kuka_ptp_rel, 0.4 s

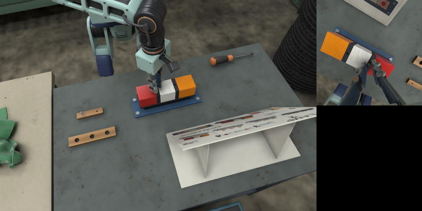R joints 36 69 84 108 -71 78 -163, 476 144 118, 0 0 -100, 79 -62 0, 16. Torso joints 375. Camera 908 128 720, -50 2 -86, 10 99 -4

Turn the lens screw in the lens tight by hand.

PTP_REL {A1 0.01, A2 0.04, A3 -0.02, A4 -0.04, A5 0.10, A6 -0.03, A7 0.06}
GRIP(0.0)
